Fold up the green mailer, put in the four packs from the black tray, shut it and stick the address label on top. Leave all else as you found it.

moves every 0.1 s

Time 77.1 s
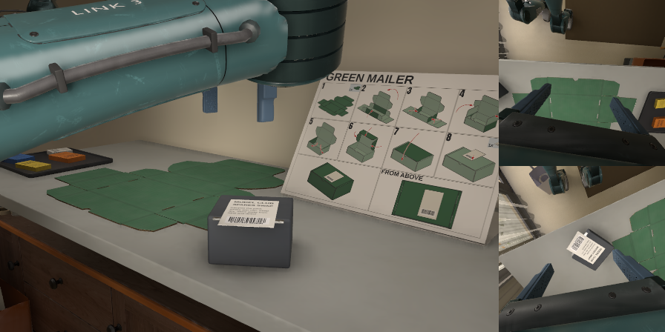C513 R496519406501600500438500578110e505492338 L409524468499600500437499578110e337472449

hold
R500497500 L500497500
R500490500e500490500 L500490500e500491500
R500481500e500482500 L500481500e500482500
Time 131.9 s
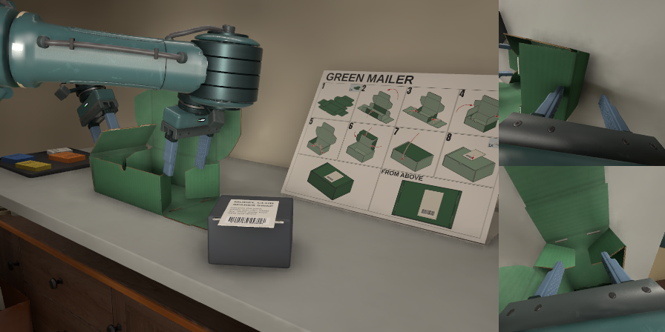C513 R468555478481596519431501427069e492504394 L419553521534588467437547561070e325502533

L524491478498501498500
L527504475497500498490
L521512481501500502500e523500500
L513515489506500506488
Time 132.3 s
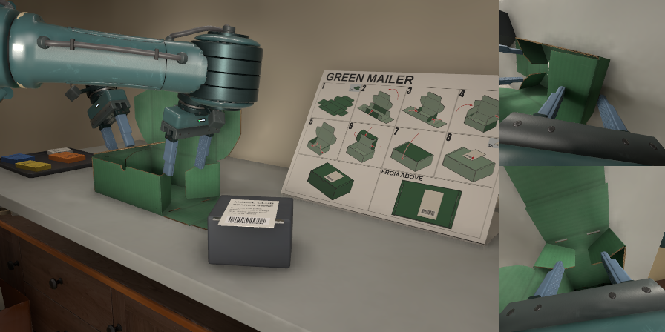C513 R468556478481596519431500427069e492504394 L428554512533589468437546562057e334502533

L506518495510500511500
L502522498512500514490
L500524501513500515500
L498525502513500514487
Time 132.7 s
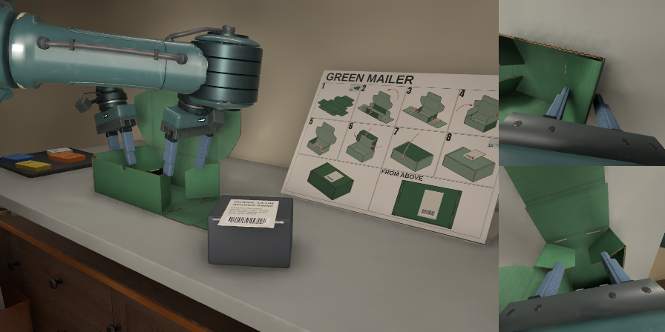C513 R468555478481596519431501427069e492504395 L429562512516598485430522568042e345500532

L496526504513500514500
L496525503511501513490
L495518505508500509492
L494513506504500504490
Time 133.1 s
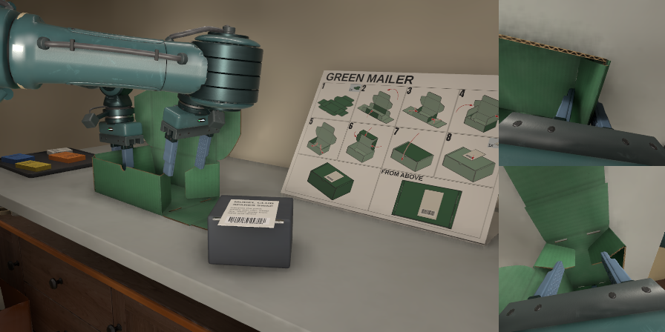C513 R468556478480596519431500427069e492504395 L427569514501600499428501569024e354499529

L492507508502500502500
L492504508500500501490e494496502
L493502507500500501488e494495502
L495499506e496499501
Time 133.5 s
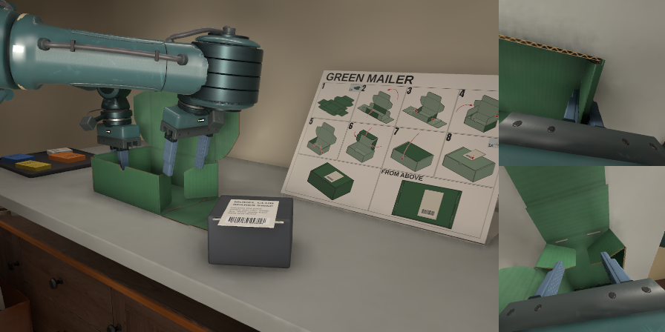C513 R468555479480596519431500427069e492504395 L425571515501600500428501570011e353498530

L496499505500500501495e496501501
L497499505500500500495e497498501
L498499503499500500495
L499499503499501500495
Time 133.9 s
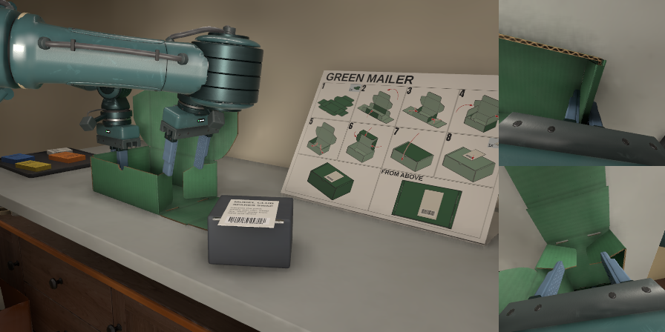C513 R468556479480596519431500427068e492504395 L425571516499600501428499569009e353498530

hold
hold
hold
hold
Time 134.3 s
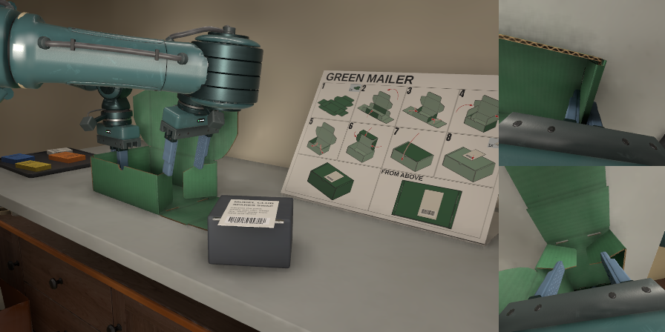C513 R468556479480596519431500427068e492504395 L425571516499600501428498569009e353498530

hold
R502492498498500498508 L499501502
R504478497498502498497 L499503502
R508478495497513499500
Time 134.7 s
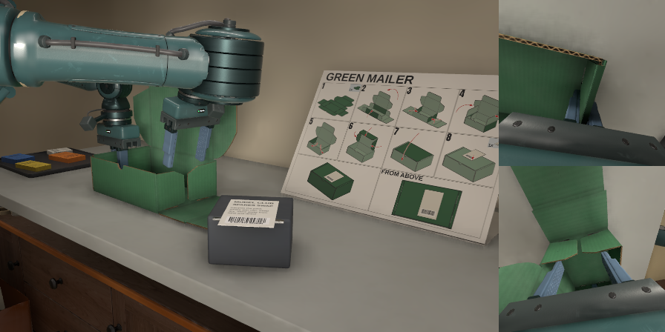C513 R469550478482597518429500429066e492502395 L425571517500600501428499570009e353498530

R514492489495525500484 L497503502
R518500486494531500500 L490503508
R518501486493532500488e502494489 L483503515
R518501486493532499500e502492489 L486503513
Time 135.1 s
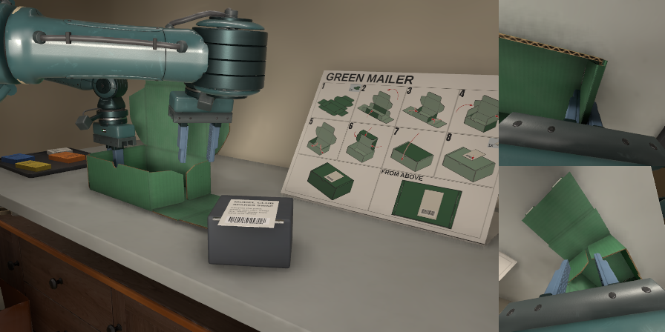C513 R476549472489598516406495467044e493499390 L421571520500600500429499570009e349498531

R518501486493532499488
R519502486494533500500
R519501486494533500488
R518501486493532500500
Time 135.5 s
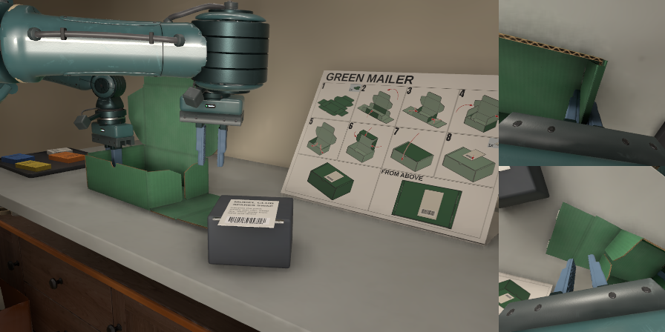C513 R483549465496599511401495515024e493498386 L420571521500600500429499570009e348498531

R517501486493532500488
R518501486493532500500
R519503486494531499492e501495495
R521511484495525499500
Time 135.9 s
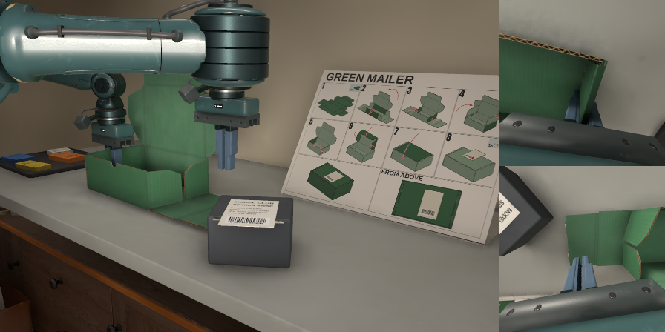C513 R491550459500600502418499557004e494497384 L420571521500600500429499570009e348498531

R522520482496518500495
R520523483498510500500
R514521488
R508513493
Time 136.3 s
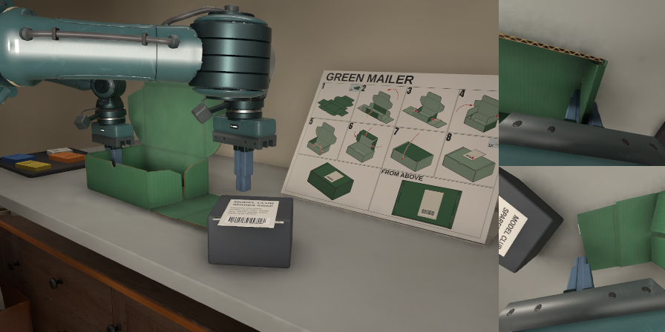C513 R498559453500600500426500567000e494499379 L420571521500600500429499570009e348498531

R503506497
hold
hold
R500520496
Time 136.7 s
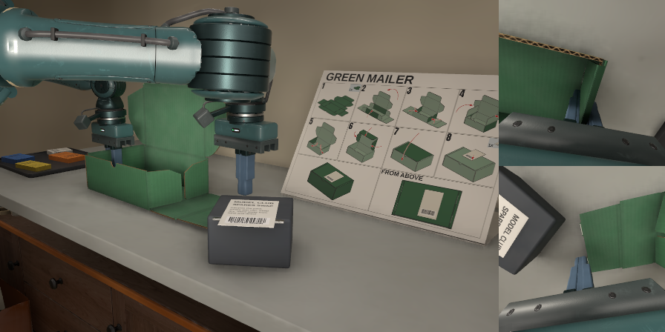C513 R499560452500600500426500567000e494500378 L420571521500600500429499570009e348498531

R499538492500501500500
R498539493
R498525499
R495512505
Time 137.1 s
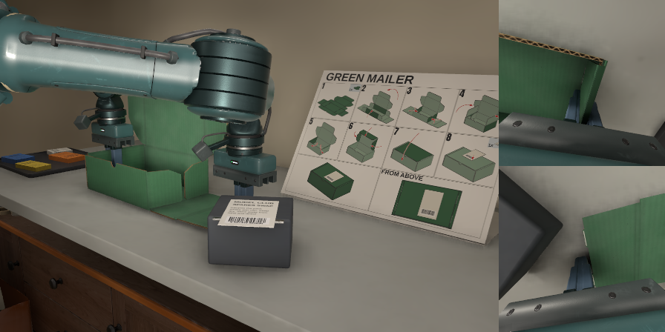C513 R498574450500600500426500568000e493505377 L420571521500600500429499570009e348498531

R493503508
R492501508
R495500504
R495498504
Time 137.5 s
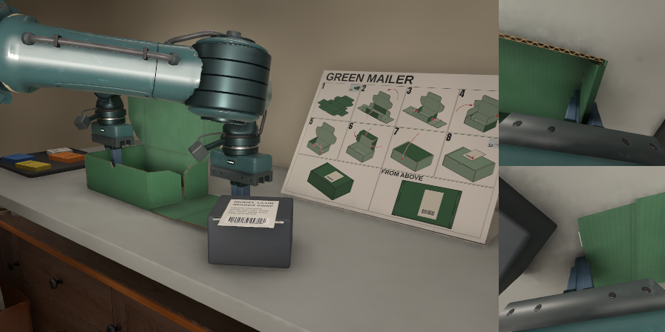C513 R497574452501600499427501568000e493506379 L420571521499600501429499570009e348498531

R496495503
R497489504e500494501
R496484504e501490501
R494480506503500503500
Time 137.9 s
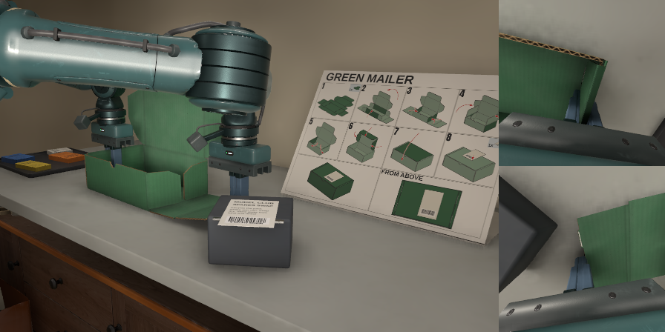C513 R496569452501600500427501568000e493503379 L420571521499600501429498570009e348498531

R490478508505500505500
R485476514506499508500
R479478518507499509500
R473485524506499508500
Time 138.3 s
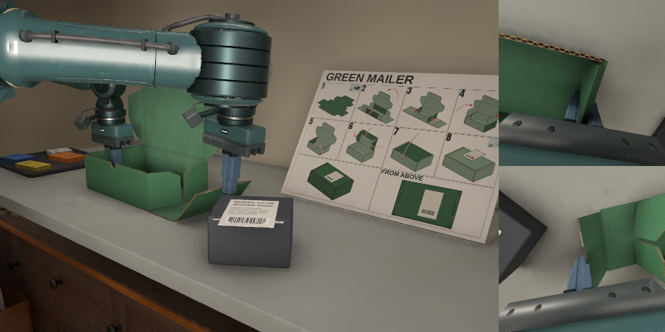C513 R490559458491599509428487568000e494501378 L420571521499600501429498570009e348498531

R469494527505499505500
R471507526
R478516519500500501500
R499522500497500498500
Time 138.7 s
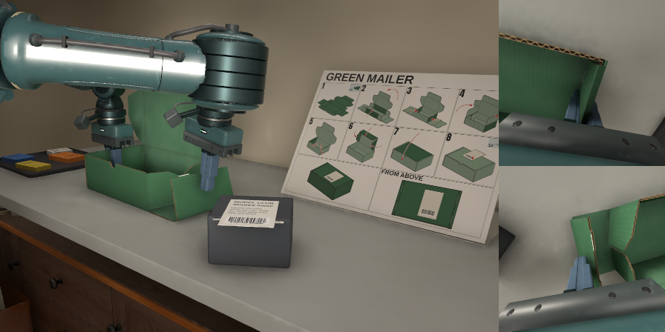C513 R480563467488599511427484567000e493504386 L420571521499600501429498570009e348498531

R518524484494500494500
R518526484493500492500e500501498
R506524495494500493500
R495515506496500496500
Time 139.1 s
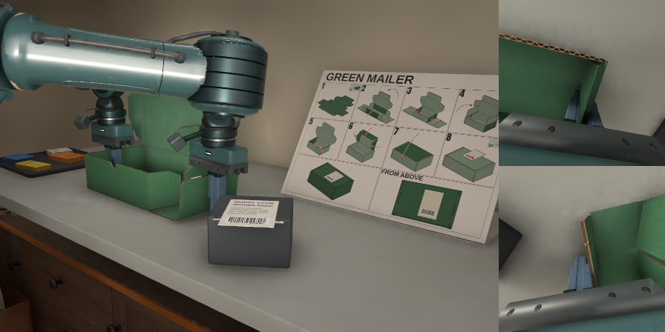C513 R485573462498600502427497568000e493505387 L420571521499600501428499570009e348498531

R489508510
R492502508 L500503499499500499500
hold
hold
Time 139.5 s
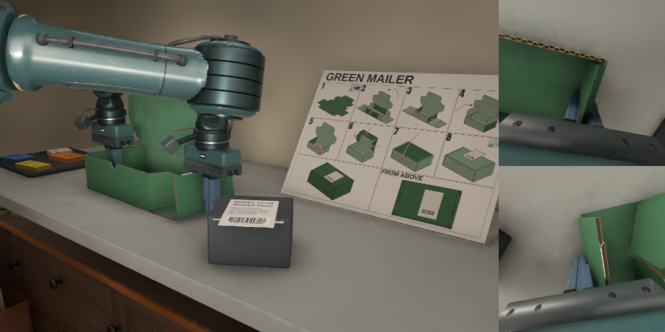C513 R483574464499600501427498568000e492506391 L420571521499600501428498570009e348498531

hold
R497499503505500506500
R496498504511500512500
R496496503513499514500
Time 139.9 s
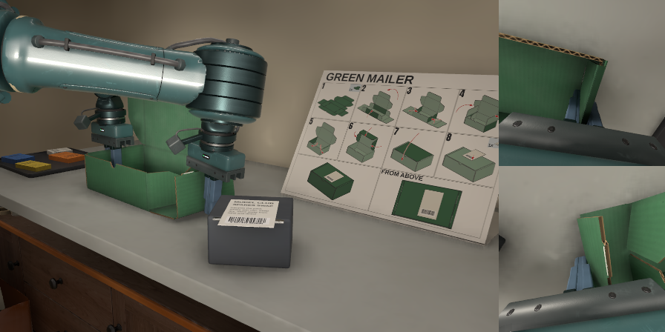C513 R482573465488599510428484567000e492507387 L420571521499600501428498570009e348498531

R496494503513499514500
R496493503513500515500
R496491504513500515514
R497488504512500513510
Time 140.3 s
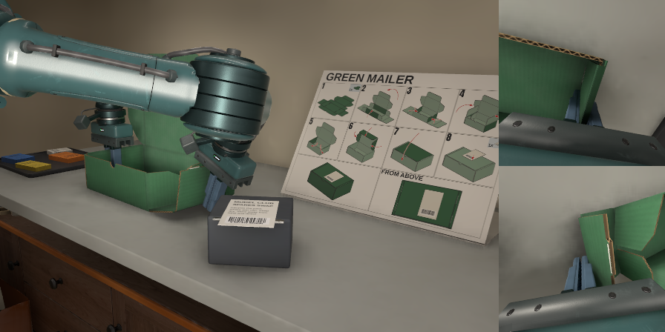C513 R482570465470591528434459562007e492510377 L419571522499600501428498570009e347498531

R495485505510499510521
R489481509506499506500
R483476515503499503528e502491509
R473478523e502492518
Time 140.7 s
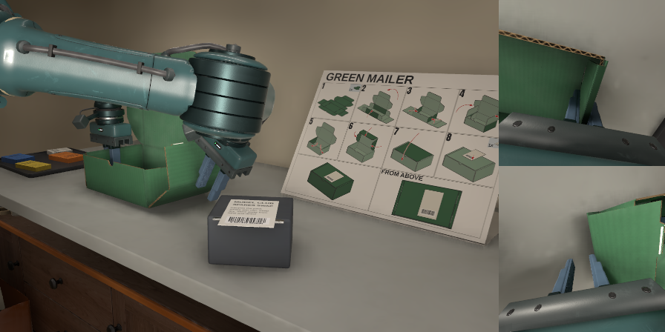C513 R478562469463587534436450559033e492509375 L419571522500600500428500570009e346498531

R469483526501499500523
R485484513499500499500 L502503497
R497479503498500498520
R495477505
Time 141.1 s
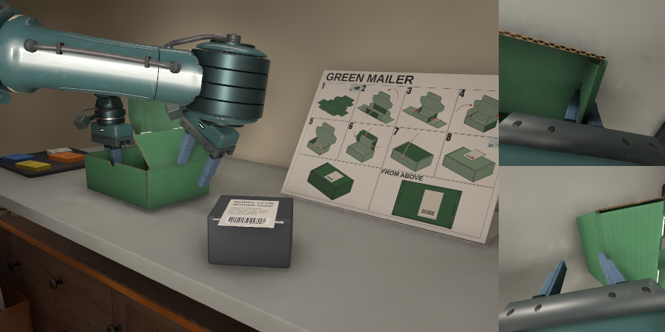C513 R472555474465588532435453560065e493506381 L420571521500600500429500570009e347498531

R486480513500500499511
R477493521501500502500
R473504525502500503491
R479512519499500499500
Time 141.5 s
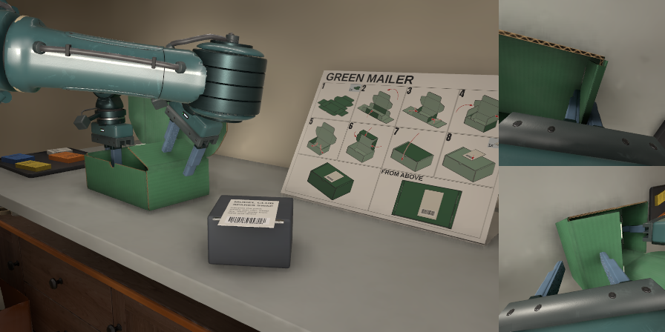C513 R463553483464587533436451559062e492506389 L420571521499600501428499570009e347498531

R487514511495499493489
R494518505490500489500
R498522502487500486490
R501524499487500485500e493493527
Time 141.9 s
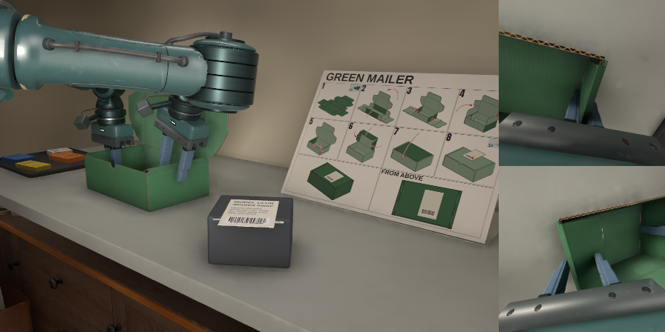C513 R461559484479596519430472565046e491505399 L420571521499600501428498570009e348498531

R501527498487499486490e491494529
R503527497487500487488
R503526497489500488488
R505520495492500492500
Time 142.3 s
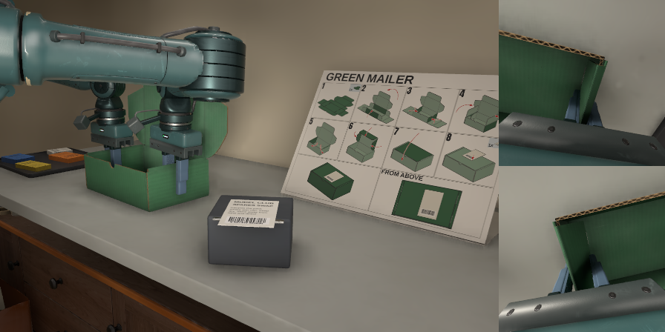C513 R463568483498600503427496568029e487503410 L420571521499600501428498570009e348498531

R505513494496499496490
R508507493
R507504493499500499490
R507502494499500500488
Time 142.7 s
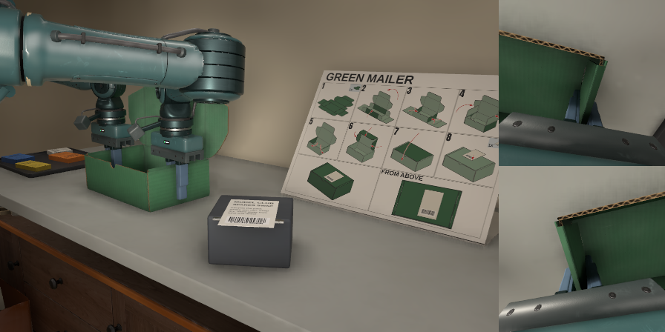C513 R465570481500600501427500568012e487503410 L420571521499600501428498570009e348498531

R506500495499500500500
hold
hold
R503500498499500500495
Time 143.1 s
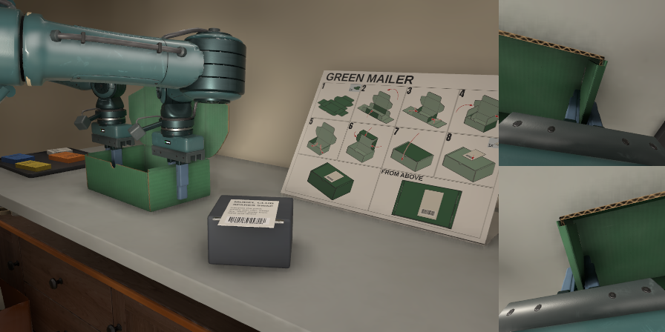C513 R465570480501600500427500568009e487503410 L420571520499600501428499570009e348498531

hold
R503500498
hold
hold
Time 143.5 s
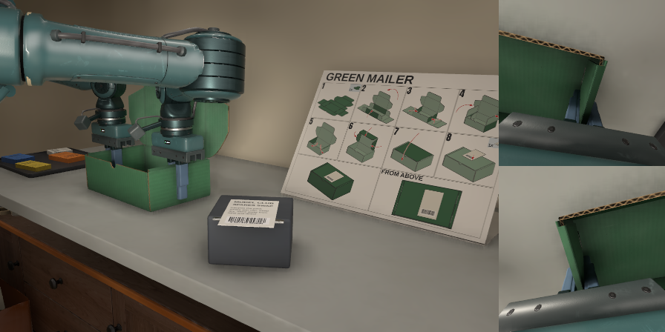C513 R465570480501600500427501568009e487503410 L420571520499600501428499570009e348498531

hold
R503500498500499502515 L498502502499500499515
R503500498501499500513 L497501503500500498513
R504500498506499492500 L496501505509500494500
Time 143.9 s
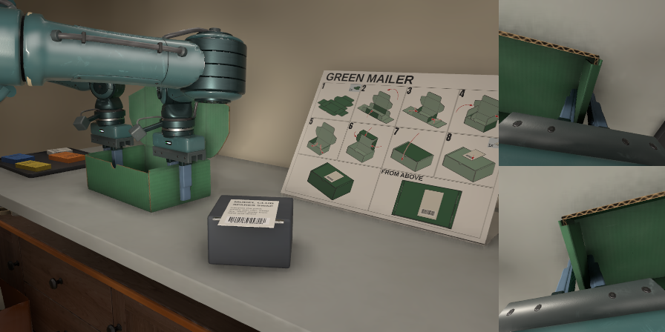C513 R466570480503600501427502568022e487503410 L420571521501600502428499570022e347498531

R504500498512499483500 L497500505518500490500
R505500498517499478500 L498499504523501485500
R504502499519499479500 L499499504523501483500
R503509499514499486500 L498506503516501487500
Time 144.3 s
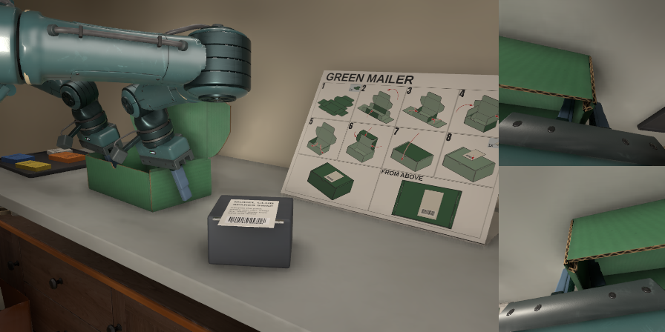C513 R467570480531592525426506567022e489502405 L420570522523592532429494570022e341497532

R502516498507500493500e500506498 L498514502508500494500
R503518497 L497518502503500499500
R502517497
hold
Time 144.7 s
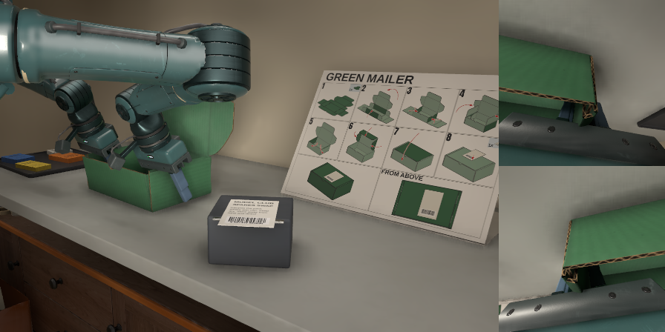C513 R467570480532591527427506568022e489502405 L420570522526591533428495570022e340498532

hold
hold
R502515497
R502516497 L497517502
